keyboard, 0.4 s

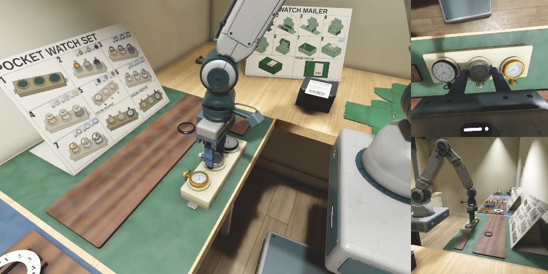R 31 408 424, 0 100 0, -47 0 -88, 50. Base. Camera 468, 1 64 77, 100 -2 0

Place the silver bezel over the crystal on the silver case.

> f4 z15
